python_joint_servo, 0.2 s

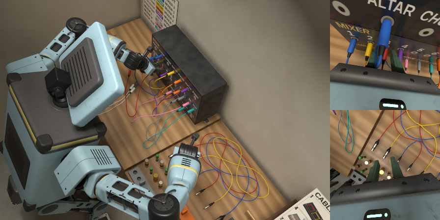R joints -22 119 31 118 102 -43 -2, 474 -306 175, 26 27 -93, 70 -71 -1, 30. L joints 110 42 -104 100 37 -59 80, 649 213 144, 72 1 -69, 1 -100 -1, 30. Torso joints 436. Base. Camera 10 -743 1519, 32 43 -84, 84 -53 5
right.servo_j([-0.390, 2.078, 0.536, 2.057, 1.773, -0.746, -0.027])
right.gripper.move(0.030)
left.servo_j([1.925, 0.727, -1.808, 1.750, 0.650, -1.022, 1.394])
left.gripper.move(0.030)
torso.move(0.436)
base.move(0.000, 0.000, 0.000)

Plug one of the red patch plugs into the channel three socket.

right.servo_j([-0.389, 2.075, 0.534, 2.059, 1.770, -0.745, -0.026])
left.servo_j([1.976, 0.783, -1.793, 1.890, 0.720, -1.125, 1.406])
